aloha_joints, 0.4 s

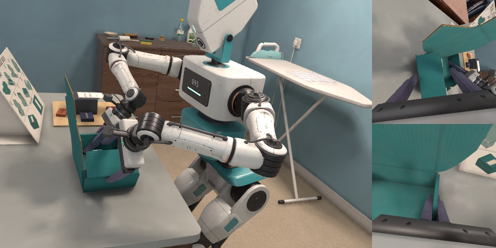R joints 98 22 -109 114 -130 80 -74, 522 -63 21, 64 -5 -76, -7 -100 0, 9. L joints 79 61 -73 93 120 -67 27, 519 188 109, 16 -70 -70, -5 -71 70, 106. Torso joints 199. Base. Camera 816 1096 625, -48 -80 -37, -88 46 14
[1.381, 1.070, -1.266, 1.627, 2.090, -1.172, 0.471, 0.83, 1.714, 0.377, -1.900, 1.995, -2.269, 1.398, -1.297, 0.07, 0.199, 0.000, 0.000, 0.000]

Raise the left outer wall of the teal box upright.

[1.365, 1.137, -1.285, 1.845, 1.911, -0.932, 0.665, 0.75, 1.715, 0.375, -1.901, 1.995, -2.269, 1.398, -1.300, 0.05, 0.199, 0.000, 0.000, 0.000]
